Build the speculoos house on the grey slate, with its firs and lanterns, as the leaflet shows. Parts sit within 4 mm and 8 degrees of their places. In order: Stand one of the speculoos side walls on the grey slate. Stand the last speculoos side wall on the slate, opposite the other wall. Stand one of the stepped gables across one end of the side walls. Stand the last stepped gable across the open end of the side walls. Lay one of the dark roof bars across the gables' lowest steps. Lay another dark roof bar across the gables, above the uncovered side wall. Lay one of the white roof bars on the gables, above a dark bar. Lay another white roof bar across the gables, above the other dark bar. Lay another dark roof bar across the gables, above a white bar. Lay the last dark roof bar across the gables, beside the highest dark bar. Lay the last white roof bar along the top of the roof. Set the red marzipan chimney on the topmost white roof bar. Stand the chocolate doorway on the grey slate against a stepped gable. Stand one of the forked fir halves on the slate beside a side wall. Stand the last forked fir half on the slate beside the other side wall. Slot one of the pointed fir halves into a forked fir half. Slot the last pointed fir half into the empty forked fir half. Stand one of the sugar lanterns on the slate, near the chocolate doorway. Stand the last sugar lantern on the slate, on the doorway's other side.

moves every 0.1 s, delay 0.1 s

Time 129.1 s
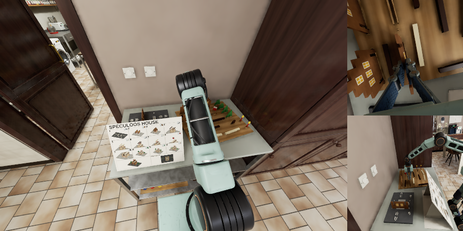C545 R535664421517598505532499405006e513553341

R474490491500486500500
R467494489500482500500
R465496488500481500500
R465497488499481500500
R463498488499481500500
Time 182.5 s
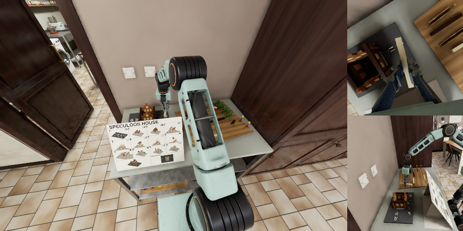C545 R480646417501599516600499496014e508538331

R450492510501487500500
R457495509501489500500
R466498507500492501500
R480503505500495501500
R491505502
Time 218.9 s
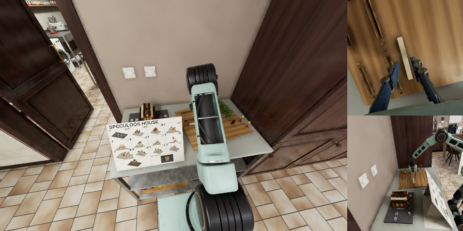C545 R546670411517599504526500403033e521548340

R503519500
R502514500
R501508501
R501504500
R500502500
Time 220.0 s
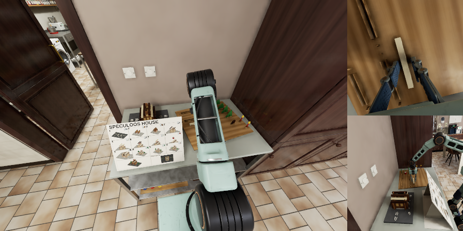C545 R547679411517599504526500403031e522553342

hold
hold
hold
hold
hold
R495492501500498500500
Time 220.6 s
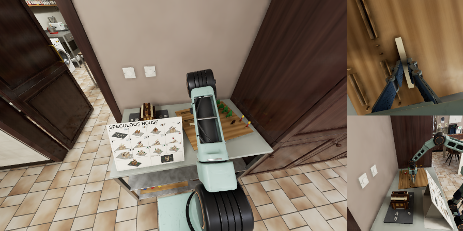C545 R547679411517599504526500403014e522553342

R488484501500495500500
R475479502500490500500
R465480503500486500500
R459481503499483499500
R458482504499482500500e489488491
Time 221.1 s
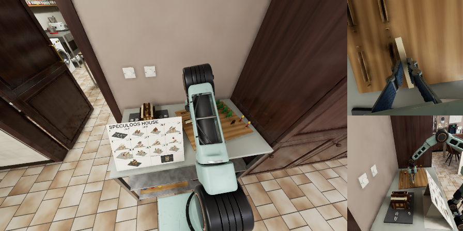C545 R535670412516598507542500409014e518547339

R457482504500482500500e491489492
R457481504500482500500
R457482504500482500500
R457482504500482501500
R457482504500482501500
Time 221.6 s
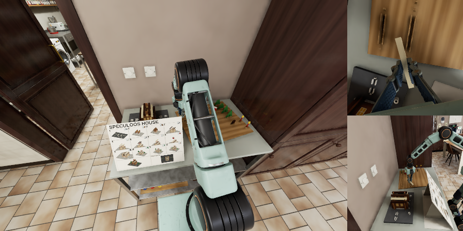C545 R512660415513598512571500429014e511542334

R457481504500483500500
R457482504500483500500
R458482504499482500500
R457482504500482501500
R458482504500482501500
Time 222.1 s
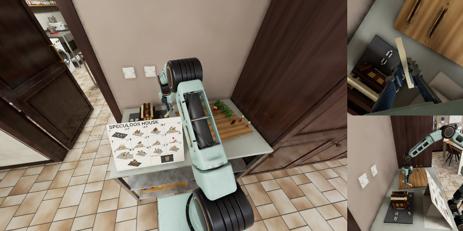C545 R488650417508599515590499456014e506540332

R457482503500482500500
R456482503500482500500
R457482504500482500500
R457481504500482500500
R458483504500483500500
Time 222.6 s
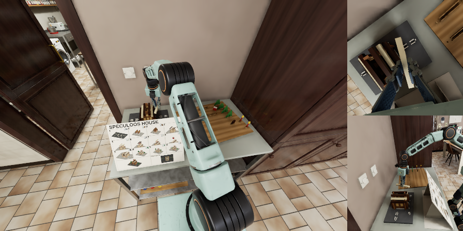C545 R465640419502599516599499489014e500543332

R459484503500483501500
R466489503500486501500
R475494503500489501500
R483500502500493500500
R492503501501497500500
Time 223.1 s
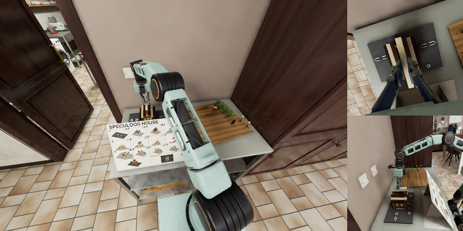C545 R447634420498599516599500515014e493551334

R497502500
hold
R500500500
hold
R500501500
R500505500
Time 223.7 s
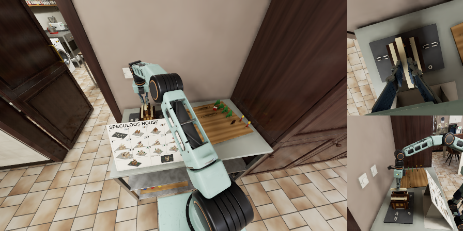C545 R445635420497599516599500517014e492552334

R500510500
R500512500500499499500
R500510500
R500508500500500500500
R500507500
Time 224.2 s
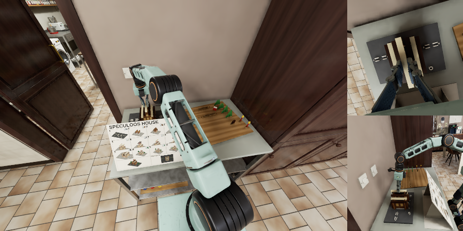C545 R445640420498599516598499518014e491554334

R500507500
R500506500
R500504500
hold
hold
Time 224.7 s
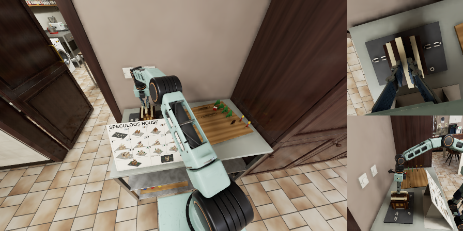C545 R445643420498599517599499517014e491555335

hold
R500500500500500500513
hold
hold
hold
R501494499
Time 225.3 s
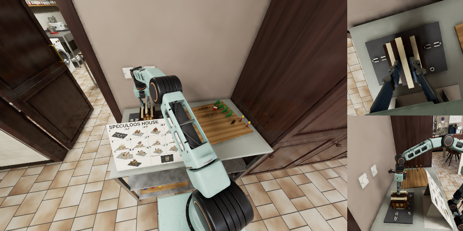C545 R445643420498599517599499517027e491554335

R503484498
R514480500501502500519
R533486505502505500500
R548496509503507501500
R554504510504508501500
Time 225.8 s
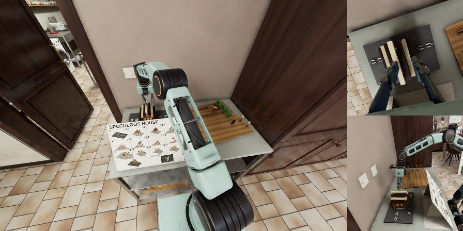C545 R455636421498598519599499512044e495548333

R553509510504508500500
R552511510504508500500
R553511510504508500500
R554511509504508500500
R552511509503508500500
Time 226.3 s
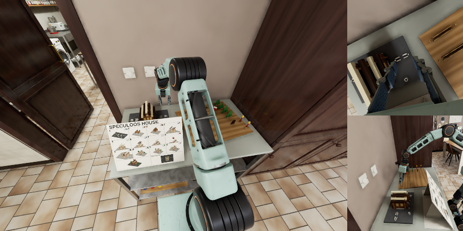C545 R484641427501596527600500497046e508539331

R552511510503508499500e521499503
R554512510504508499500
R552512509504507499500
R552511509504507499500
R553511509504507499500
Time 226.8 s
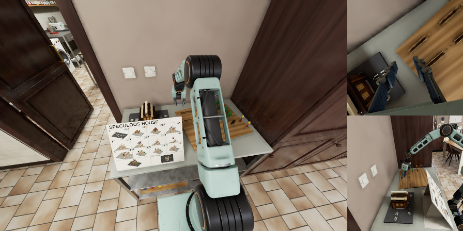C545 R513648432506594533599500483046e519538333

R553511510504507499500
R552511510504507499500
R553511510504508499500
R554511509503508499500
R553511509503507499500
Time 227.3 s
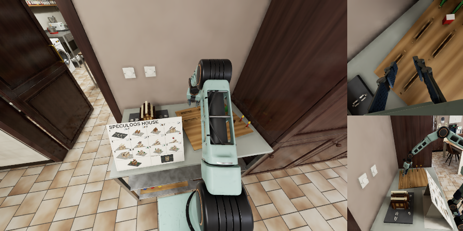C545 R541654437512592538595500469046e529542336

R553511509504507498500
R553511510504507498500
R552511509503507498500
R554511509503506498500
R552511510504506498500
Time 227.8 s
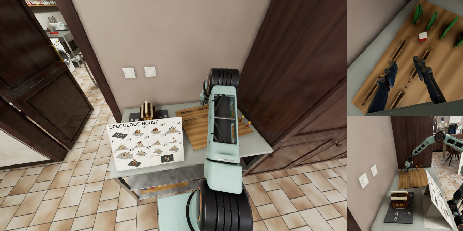C545 R570660442520589540590499457046e539550340

R547512509504506499500
R537512508503505499500
R525510507
R513507505501501499500
R505505503
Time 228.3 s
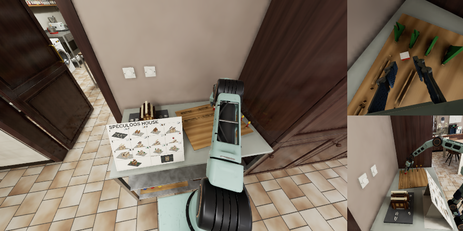C545 R591666447524587543587500450046e549562343

hold
hold
R500500500
hold
R501504502
R502511506
